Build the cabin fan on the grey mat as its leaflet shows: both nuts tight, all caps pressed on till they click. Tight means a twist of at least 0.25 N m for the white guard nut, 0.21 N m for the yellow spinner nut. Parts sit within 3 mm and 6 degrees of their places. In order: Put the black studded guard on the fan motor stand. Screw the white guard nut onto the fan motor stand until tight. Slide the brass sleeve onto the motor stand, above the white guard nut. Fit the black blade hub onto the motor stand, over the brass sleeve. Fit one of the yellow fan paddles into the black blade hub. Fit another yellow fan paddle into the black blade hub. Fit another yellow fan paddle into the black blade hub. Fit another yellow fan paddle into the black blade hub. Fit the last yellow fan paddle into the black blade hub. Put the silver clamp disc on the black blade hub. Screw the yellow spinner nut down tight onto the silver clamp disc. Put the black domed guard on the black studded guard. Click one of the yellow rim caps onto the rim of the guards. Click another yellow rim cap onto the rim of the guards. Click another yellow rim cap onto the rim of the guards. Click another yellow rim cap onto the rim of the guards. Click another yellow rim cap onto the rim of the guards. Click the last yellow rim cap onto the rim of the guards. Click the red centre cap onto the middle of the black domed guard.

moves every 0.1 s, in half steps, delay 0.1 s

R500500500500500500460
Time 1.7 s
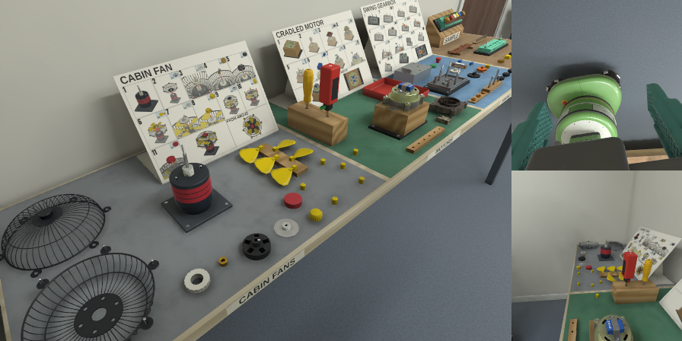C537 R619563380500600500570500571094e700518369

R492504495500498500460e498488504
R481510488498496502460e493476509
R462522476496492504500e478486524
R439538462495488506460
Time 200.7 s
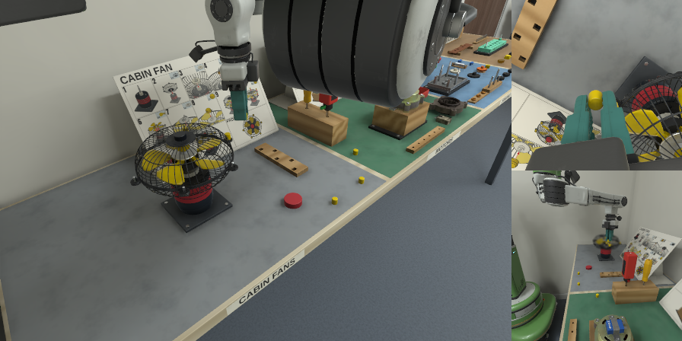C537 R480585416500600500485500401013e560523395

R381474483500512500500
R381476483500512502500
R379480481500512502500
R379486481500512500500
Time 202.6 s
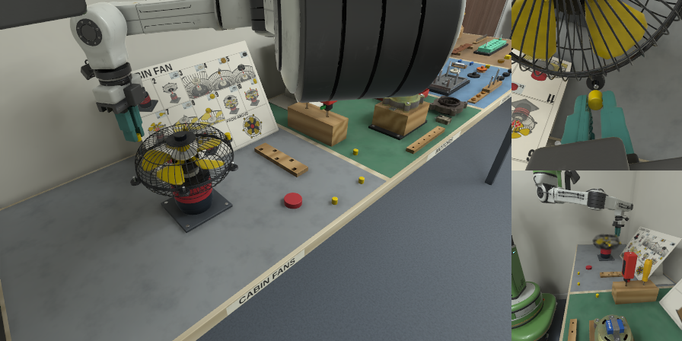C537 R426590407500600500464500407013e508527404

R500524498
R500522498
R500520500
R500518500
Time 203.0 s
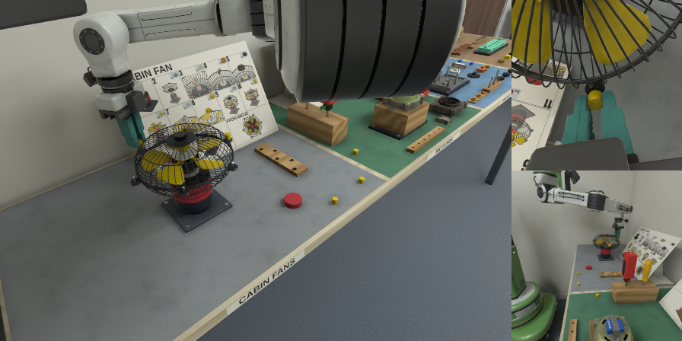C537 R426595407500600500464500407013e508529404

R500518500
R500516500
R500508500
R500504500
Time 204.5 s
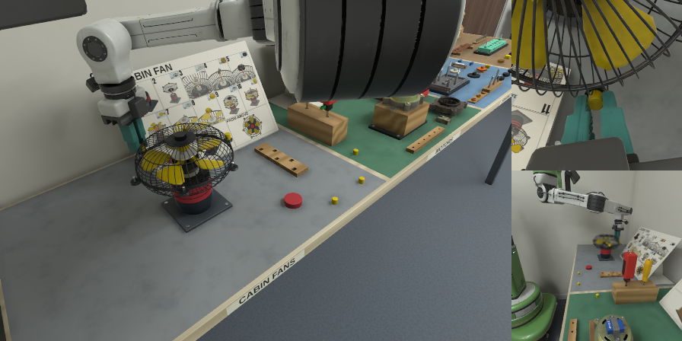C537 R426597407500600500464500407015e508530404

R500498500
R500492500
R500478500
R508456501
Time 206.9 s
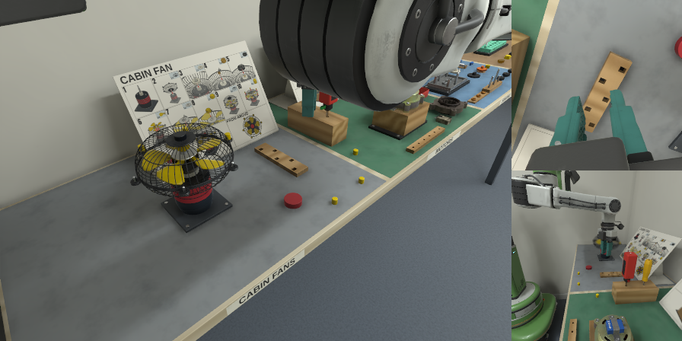C537 R534596435500600500473500404027e588527371

R614544529e519526470
R606556526500496500500e510530479
R596570523
R573580517502498498500
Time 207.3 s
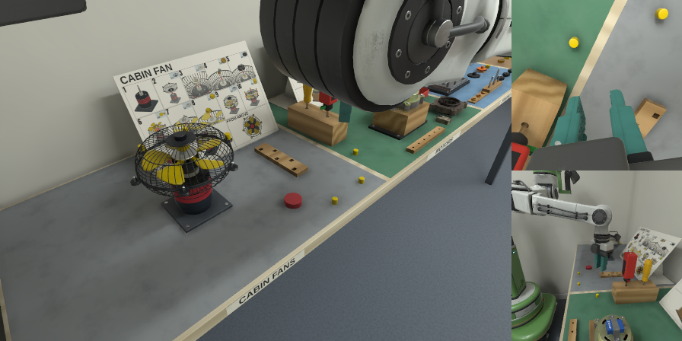C537 R557606441499600499476499403027e590533367

R541584510502498498500
R514574505
R502556502
R500532500
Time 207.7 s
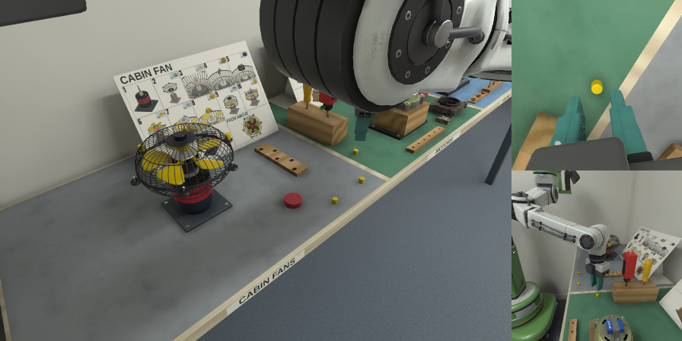C537 R565622443500600500477500403027e588541367

R500514500
hold
hold
hold
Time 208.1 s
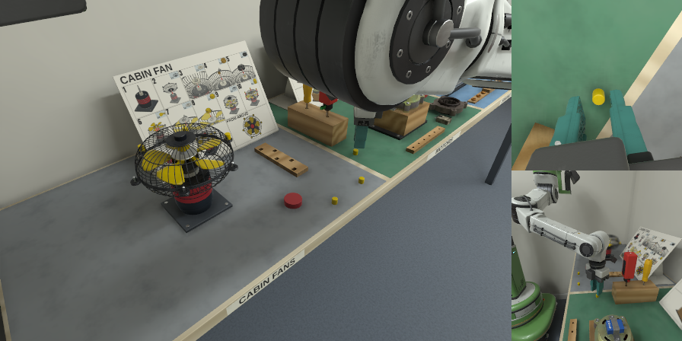C537 R565625443500600500477500403027e587542367

R500512498
R500528498
R500534498
R500530500500500500473
R502518500
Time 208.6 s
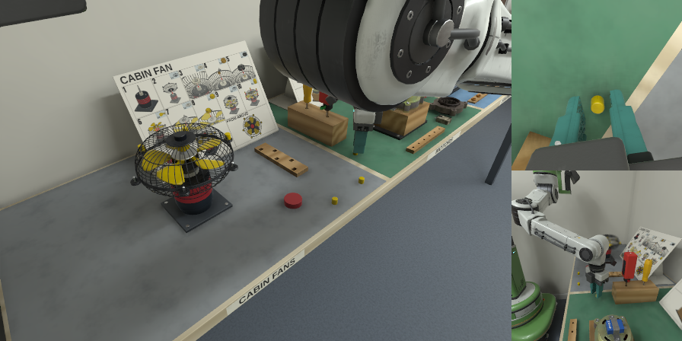C537 R565631443500600500476500403027e586545367

R500510500
hold
hold
hold
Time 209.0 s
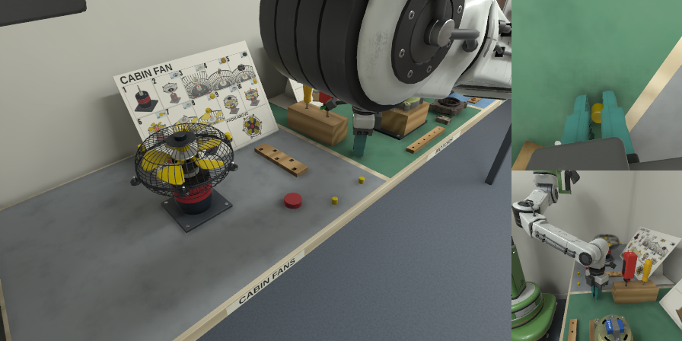C537 R566633443500600500476500403013e585546367

hold
hold
R500484500
R498468500
R492448495
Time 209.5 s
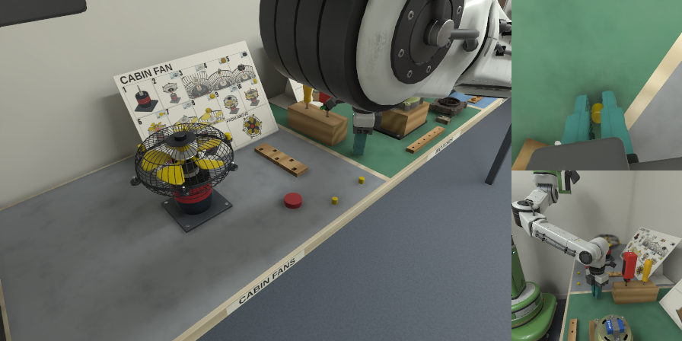C537 R565630443500600500476500403013e586544367

R481438486
R457434470500502500500
R430440451498504500500e522476480
R413446440498504500500
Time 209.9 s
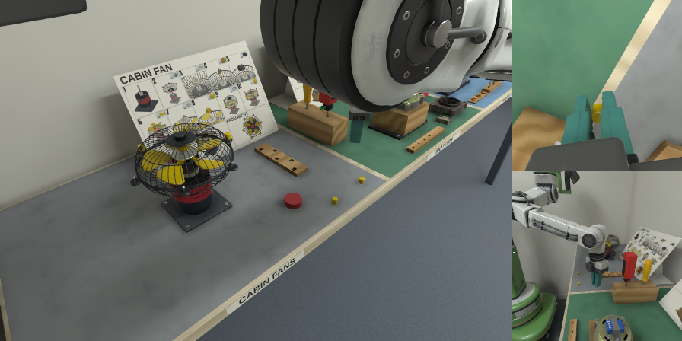C537 R557617437500600501475501403013e591538364

R408450435498504500500
R406454433500506500500
R404456433
R402456432498504502500
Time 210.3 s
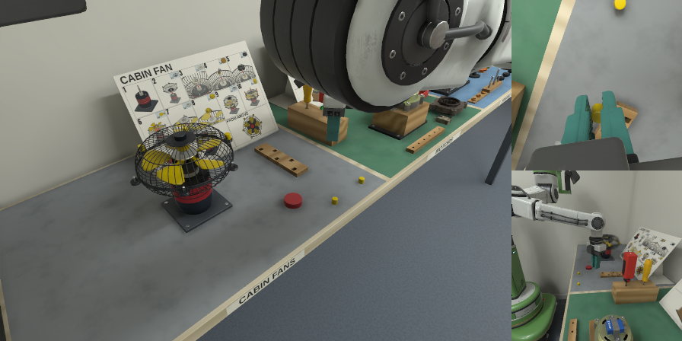C537 R538607423501600501472501404013e593533363

R402458432498504502500e486496521
R402458432498506502500
R402458432
R402460432500504500500
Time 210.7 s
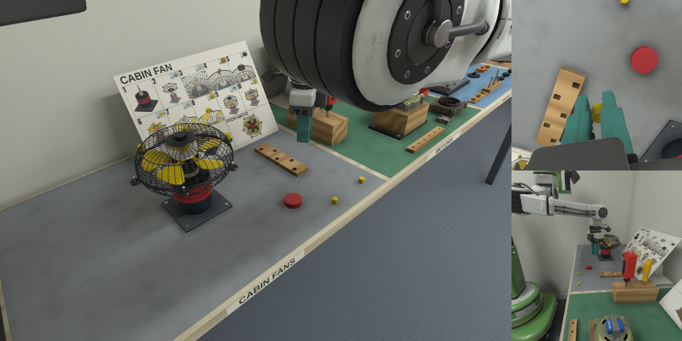C537 R517598409500600500469500405013e589531369

R402460432500504500500
R402462432498504500500e444502559
R404466433498504500500
R408474437500504500500
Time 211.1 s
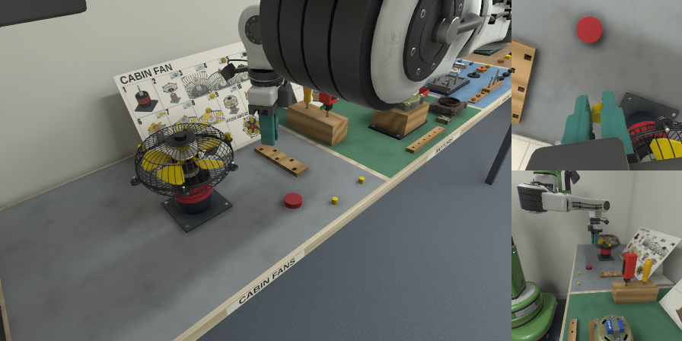C537 R497590394500600500466500406013e578531381

R417484444500504500500
R441498460
R468510477500502502500
R487510489
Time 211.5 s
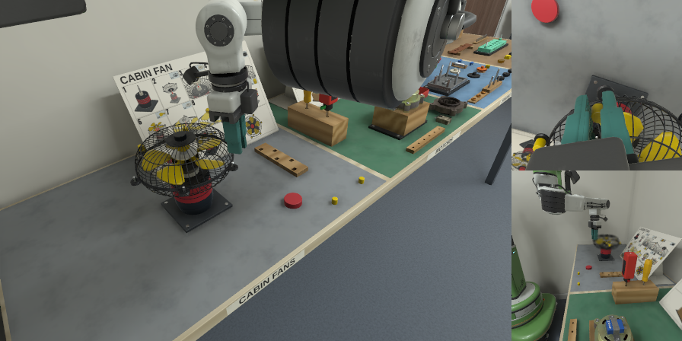C537 R484589386500600500464500407013e566532389

R494504495
hold
hold
R500510500
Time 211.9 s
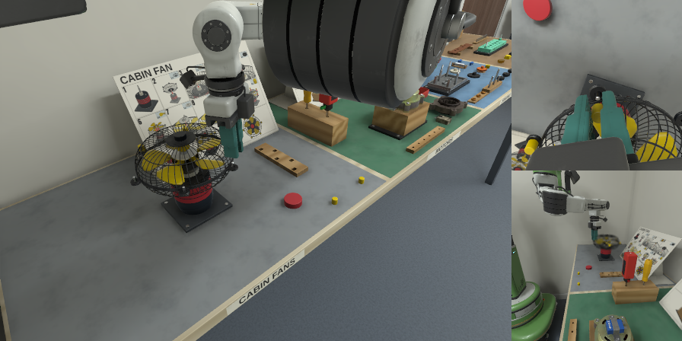C537 R483590385500600500464500407013e566533390

R500520500
R500524500
R500522500
R500520500
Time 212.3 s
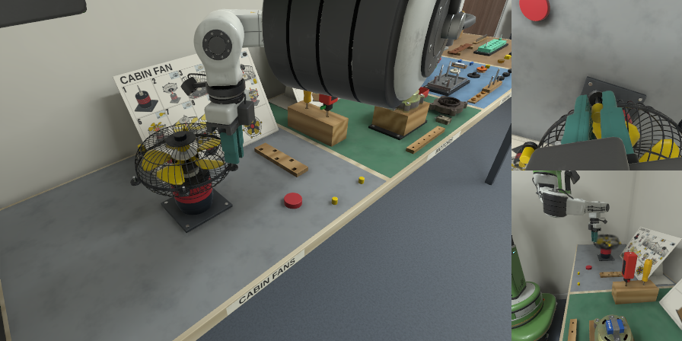C537 R483594385500600500464500407013e566535389

R500520500
R500522500
R500516500
R498508500
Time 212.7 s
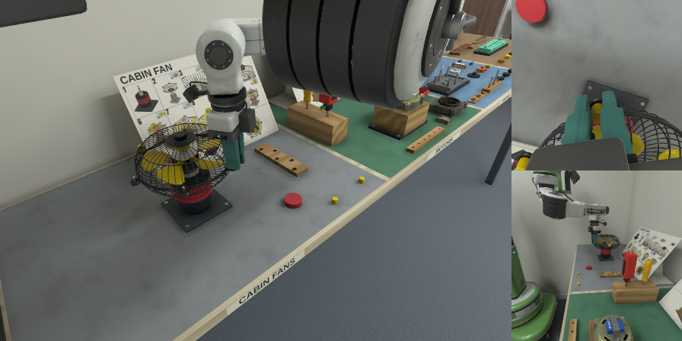C537 R483597385500600500464500407013e566536388

R498504500e496510500
R498500500
R498496500
R498494500
